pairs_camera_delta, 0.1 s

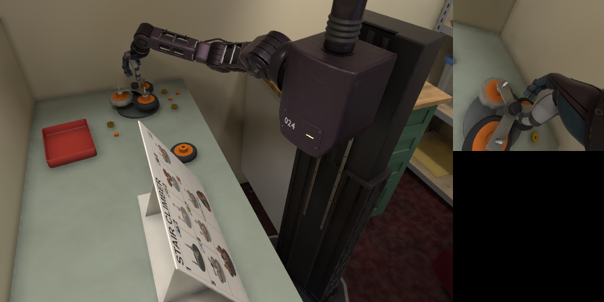R -353 -285 1253, -2 76 65, -75 -44 50, 34, tips 12 16 105, 20 63 105, 6 62 105, -8 34 55, -18 33 50. Base. Camera 746, 2 -76 -65

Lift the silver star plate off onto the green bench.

position x=+1 y=+4 z=+3 grip=+1 thumb thumb_x=+0 thumb_y=+0 thumb_z=+0 index index_x=+0 index_y=+0 index_z=+0 middle middle_x=+0 middle_y=+0 middle_z=+0 ring ring_x=+0 ring_y=+0 ring_z=-1 little little_x=+0 little_y=+0 little_z=-1 | base forward=+0 left=+0 turn_left=+0.0
